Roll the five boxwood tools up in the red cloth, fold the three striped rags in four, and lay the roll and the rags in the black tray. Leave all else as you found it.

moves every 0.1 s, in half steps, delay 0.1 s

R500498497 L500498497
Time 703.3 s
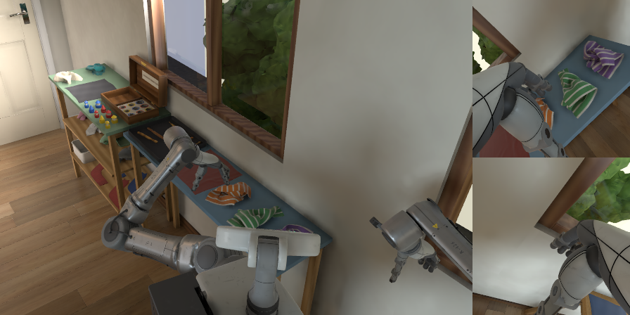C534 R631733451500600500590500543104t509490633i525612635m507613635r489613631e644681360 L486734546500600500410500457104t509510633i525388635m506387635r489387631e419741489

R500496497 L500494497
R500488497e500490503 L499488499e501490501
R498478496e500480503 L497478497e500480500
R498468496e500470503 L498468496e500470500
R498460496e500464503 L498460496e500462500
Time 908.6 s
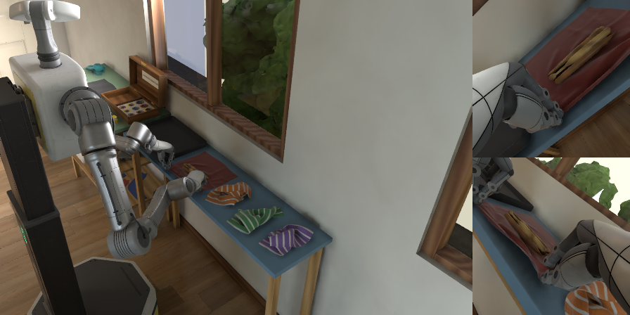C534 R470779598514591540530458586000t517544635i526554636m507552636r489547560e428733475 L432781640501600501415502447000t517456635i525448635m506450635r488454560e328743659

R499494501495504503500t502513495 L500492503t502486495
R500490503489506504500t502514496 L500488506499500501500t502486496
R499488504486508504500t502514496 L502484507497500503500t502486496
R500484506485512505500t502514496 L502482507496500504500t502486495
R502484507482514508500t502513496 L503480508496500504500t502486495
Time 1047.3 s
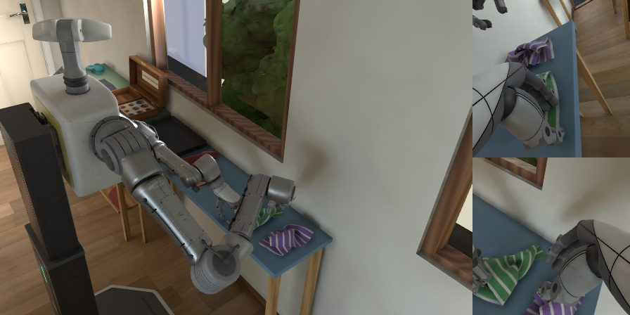C534 R542747533473594520560500580031t515527634i525575636m507574635r489543571e494709427 L503781553500600500410500544034t514475634i525424636m507424635r489457572e410727617

L502506504
L500504503
L500506503i500499500
hold
Li500498500
hold
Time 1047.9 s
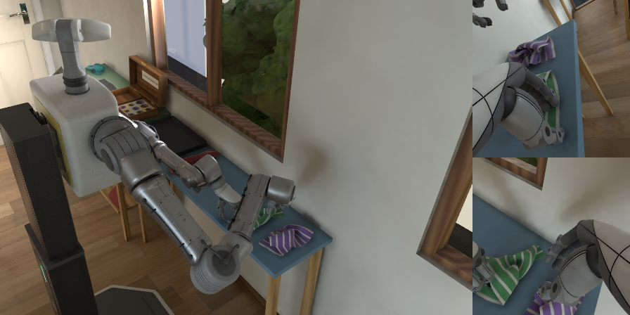C534 R542747533473594520560500580031t515527634i525575636m507574635r489543571e494709427 L504782553501600500410501544034t514475634i525425635m507424635r489457572e410727616

Li500497500
Lt500499500i500499500m500501500
L499504501t501495500i500503500m500504500
L501504501i500503500
L503504500m500504500
L503504500t501495500i500503501m500504501
L504504498t501494500m500504501
L504506498i500503501m500505500
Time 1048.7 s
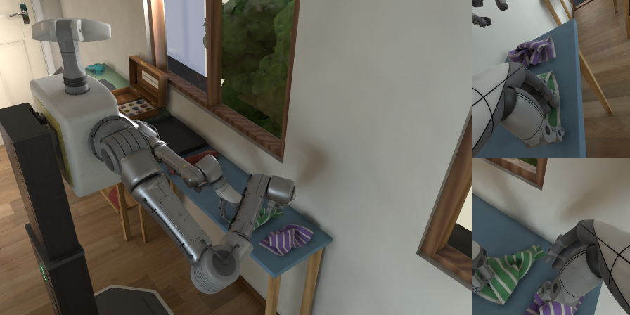C534 R542747533473594520560500580031t515527634i525575636m507574635r489543571e494709427 L505782553500600500410500544028t515473634i525428635m507430635r489457572e411727616

L503506500t501495500i500504500m500505500
L503506500t501494500i500504500m500505500
L503506500t501493500i500504500m500505500
L501506499t501492499i500504500m500505500
L501506499t502490499i500504500m500505500
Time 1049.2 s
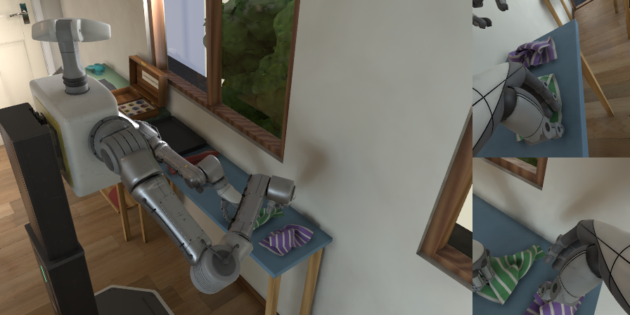C534 R542747533473594520560500580031t515527634i525575636m507574635r489543571e494709427 L507781552500600500410500544016t515469635i525436635m507438635r489457572e413727615

Lt502490499i500504500m500505500
Li500505500m500505500
Lt501492499i500505500m500506500
Lt501492499i500505500m500506500
Li500505500
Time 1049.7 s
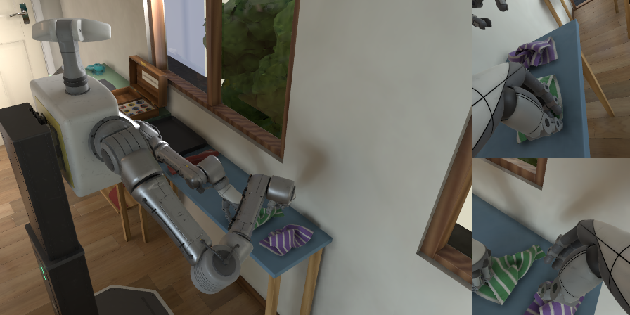C534 R542747533473594520560500580031t515527634i525575636m507574635r489543571e494709427 L507781552500600500410500544001t516461635i526442635m507445636r489457572e413726614

Lt501493499i500505499
Lt501496499i500502499m499502499
Lt501491497i499502499m499504498r500500499
Lt502487496i499503499m499506497r500500497
L494504500t502485495i498505498m499507496
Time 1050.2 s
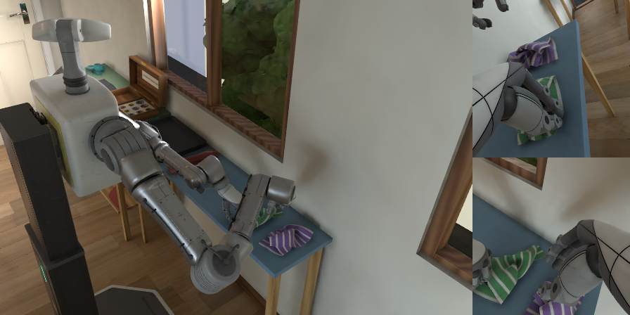C534 R542747533473594520560500580031t515527634i525575636m507574635r489543571e494709427 L508781552501600500410500544000t517459635i526447635m507448636r489457571e413727614

L494500500t502486495r500500497
L493494499t501486496r500500497e500494506
L493488499t501487496r500500497e502494507
L492482501t501488496r500500497e503494508
L493478502t501489496m500503499r500499497e503494508
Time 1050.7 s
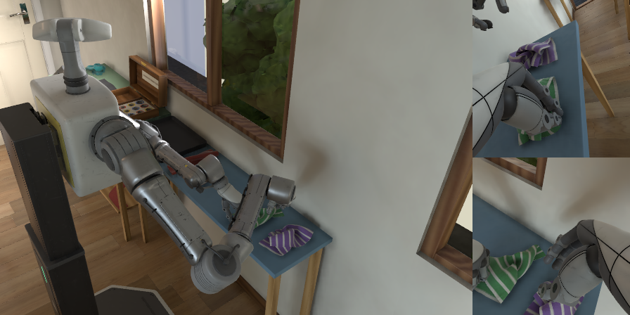C534 R542747533473594520560500580031t515527634i525575636m507574635r489543571e494708427 L507780552500600500410500544000t518455634i525446635m506452634r489457566e413726615

L493472505t501489496r500499497e504490511
L493470507t501489496r500499497
L494466510t501489496
L494464510t501489496r500499498
L494468510t500497499i500502500m500495501r500499500
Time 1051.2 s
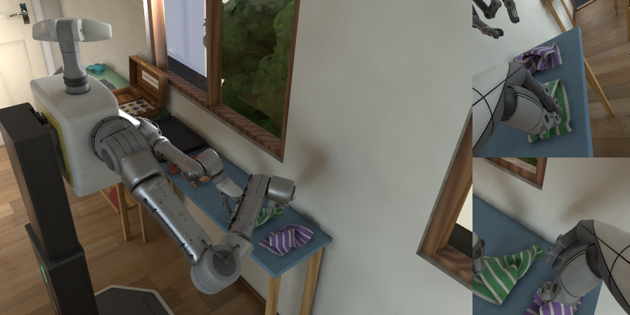C534 R542747533473594520560500580031t515527634i525575636m507574635r489543571e494709427 L506774553500600500410500544000t518455634i525446635m506453634r489455562e413724619

L495476509r500500503
L496486504t500499499i500501499m500494501r500501504
Lr500501505
L497498500r500501504
Lt501496499i500500499m500498501r500500502
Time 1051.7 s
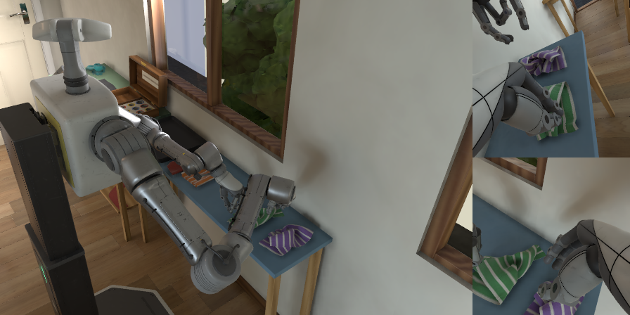C534 R542747533473594520560500580031t515527634i525575636m507574635r489543571e494709427 L505769555500600500410500544000t517456634i526447635m506449634r489456565e413722621

hold
L496500499t500498499i501494502m500497501
L496502496499498499500t499507500i502489502m501489501r500500502
L494504489t498514500i501484501m500482501r500501504
L492508485500498497500t497516500i501482499m500483500
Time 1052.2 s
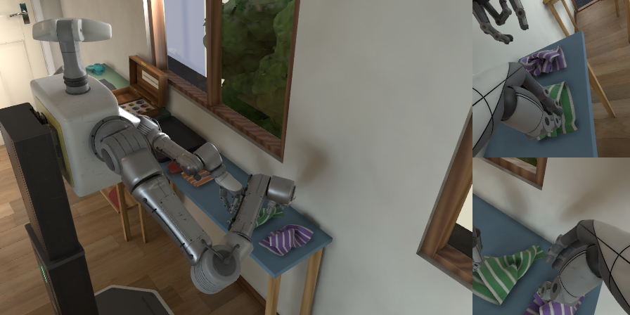C534 R542747533473594520560500580031t515527634i525575636m507574635r489543571e494709427 L505769554501600500410501544003t517460634i526442637m507440635r489456568e413723621

L491512484500498497500t498510500i499488499m500490500
L491512484i499492499
L494512486499500499500i499498499
L495514488499500499500
L497516492t500499500
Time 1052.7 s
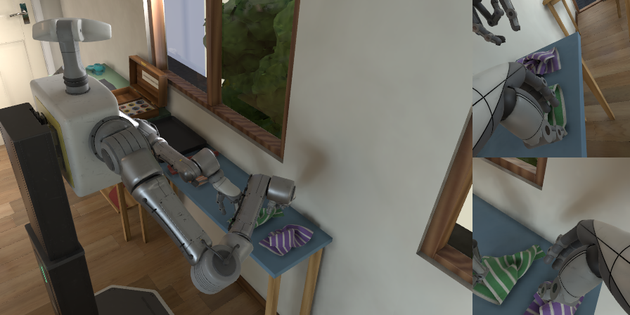C534 R542747533473594520560500580031t515527634i525575636m507574635r489543571e494709427 L503773550502600499410502543030t515473634i525426635m507427635r489457571e411726618

L500514494
L500514497
L500514497
L500514500
L500514500
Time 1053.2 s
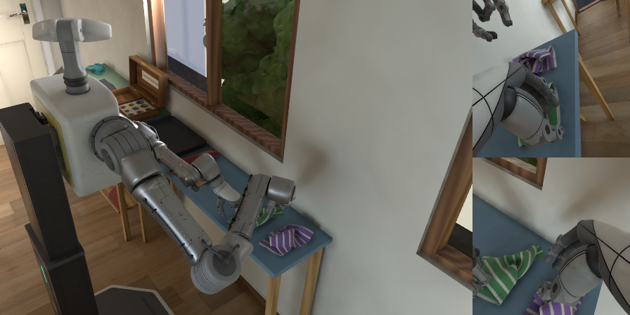C534 R542747533473594520560500580031t515527634i525575636m507574635r489543571e494709427 L504777549502600499410502543029t515472634i525426635m507427635r489457571e410728615

L501512501
L504512504
L507510507
L508508509
L506508508
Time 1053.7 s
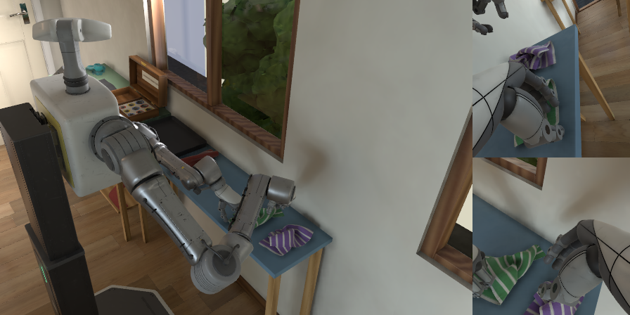C534 R542747533473594520560500580031t515527634i525575636m507574635r489543571e494709427 L506780550502600499410502543029t515472634i525426635m507427635r489457571e411728614

L503506505
L503504503
L500506503
L500506503
hold
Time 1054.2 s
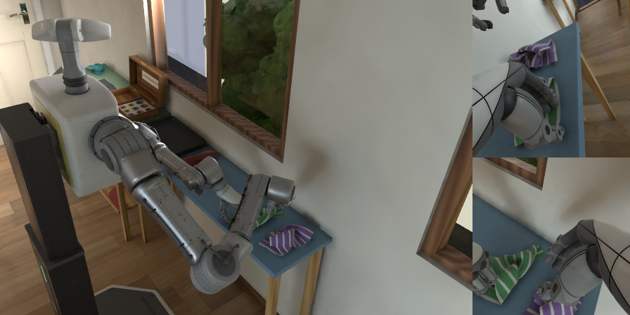C534 R542747533473594520560500580031t515527634i525575636m507574635r489543571e494709427 L507781551502600499410502543030t515473634i525426635m507427635r489457571e411728614

hold
L500506503t500498500m500501500
L501506501500500497500t501495500i500503501m500504500
L504506501t501494500m500505500
L506506500i500505500m500505500
L506506500t501492500i500507500m500505500
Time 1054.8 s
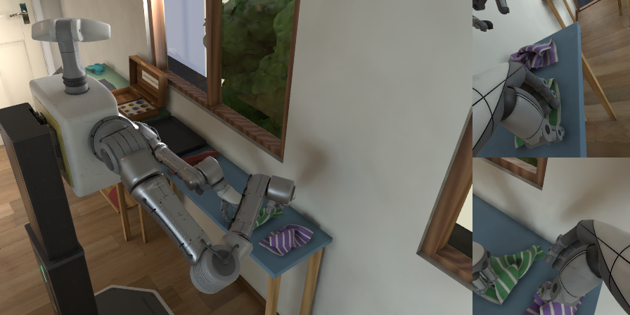C534 R542747533473594520560500580031t515527634i525575636m507574635r489543571e494709427 L508781550502600499410502543027t515473635i525429636m507431635r489457571e412728613

L504508498t501492499i500507500m500505500
L504508498t502490499i500506500m500505500
L504508498t502489499i500507500m500505500
L504508498i500507500m500505500
L504508498t502490499i500507500m500506500
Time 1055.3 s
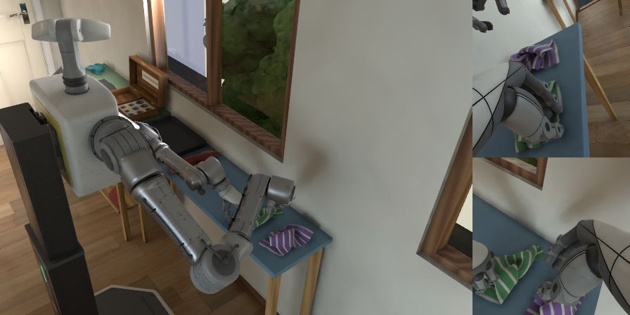C534 R542747533473594520560500580031t515527634i525575636m507574635r489543571e494709427 L509781550502600499410502543014t515469635i526439636m507438636r489457571e413727612

L501508499t502490499i500508499m500506500
Lt502490499i500507499m500506500
Lt502490499m500506500
Lt502490498
Lt502490499
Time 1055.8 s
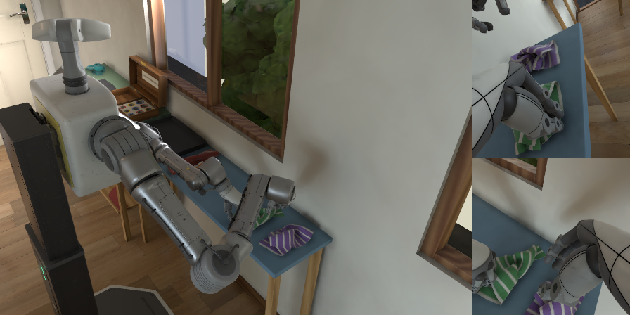C534 R542747533473594520560500580031t515527634i525575636m507574635r489543571e494709427 L510781550502600499410503543000t516463636i525450634m507447636r489457571e414727612

Lt502490499
Lm500501499
Lt502490498i499500500m500502499
Lt502488496i499502499m499503498r500500499
Lt502484494i498505498m499505497r500500497
L497506500t502483494m499505497
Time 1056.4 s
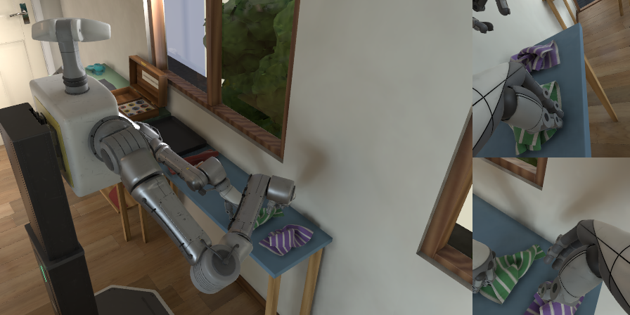C534 R542747533473594520560500580031t515527634i525575636m507574635r489543571e494709427 L510781550503600499410503543000t517459636i525449635m507449635r489457571e414727612

L497502500t502483495i499505498r500500497
L497498500t502484495r500500497
L497492500t502484495r500500497
L497484500t502485495r500500497
L496480502t502485495r500499497
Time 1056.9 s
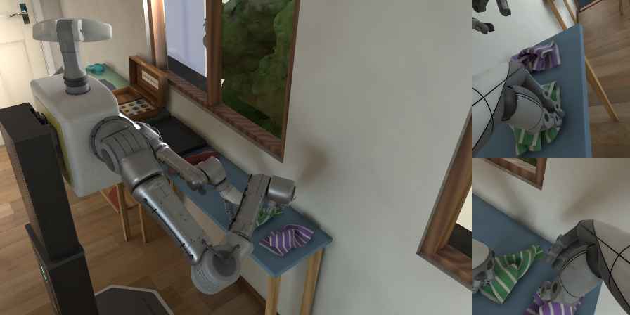C534 R542748533473594520560500580031t515527634i525575636m507574635r489543571e494709427 L510781550503600499410503543000t517457635i526450634m506451634r489457566e414727612

L496480502t502485495r500499497
L495478503t502485495r500499497
L493476505t502485495r500499498e506488514
L493476507t502485495
L495478506t502485495r500498499
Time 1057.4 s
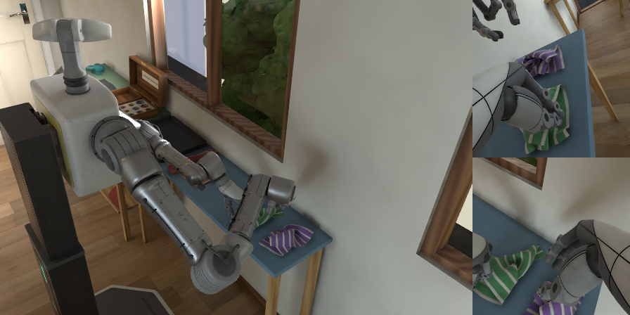C534 R542747533473594520560500580031t515527634i525575636m507574635r489543571e494709427 L509775550503600499410503543000t517457635i526450634m506451634r489455561e414726615

L495482503t501497499i499497501m501494501r500499500
L496488502i499496501r500501504
Lr500502507
Lt501495499m500499501r500502507
Lr500501505
